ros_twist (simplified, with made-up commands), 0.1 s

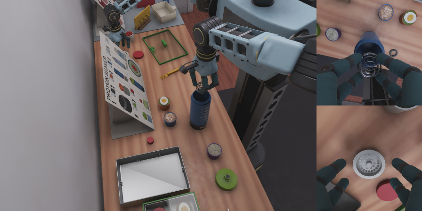R 386 -580 51, -1 0 -100, -89 -46 0, 71, tips 19 -44 131, 19 43 131, -19 44 131, -19 -44 131. L 311 14 254, 0 1 -100, -11 -99 -1, 21, tips 19 19 131, 19 -19 131, -19 -18 131, -19 19 131. Base. Camera 694 421 877, -26 -54 -80, -85 53 -8

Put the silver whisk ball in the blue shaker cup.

right_twist: {linear: {x: -0.002, y: 0.001, z: -0.087}, angular: {x: 0.00, y: 0.00, z: 0.00}}
right_gripper: {position: 0.072}
right_thumb: {thumb_x: 0.000, thumb_y: 0.000, thumb_z: 0.000}
right_index: {index_x: 0.000, index_y: 0.000, index_z: 0.000}
right_middle: {middle_x: 0.000, middle_y: 0.000, middle_z: 0.000}
right_ring: {ring_x: 0.000, ring_y: 0.000, ring_z: 0.000}
left_twist: {linear: {x: -0.007, y: 0.002, z: -0.071}, angular: {x: -0.04, y: 0.01, z: 0.00}}
left_gripper: {position: 0.006}
left_thumb: {thumb_x: 0.000, thumb_y: 0.000, thumb_z: 0.000}
left_index: {index_x: 0.000, index_y: 0.000, index_z: 0.000}
left_middle: {middle_x: 0.000, middle_y: 0.000, middle_z: 0.000}
left_ring: {ring_x: 0.000, ring_y: 0.000, ring_z: 0.000}
cmd_vel: {linear: {x: 0.000, y: 0.000}, angular: {z: 0.00}}
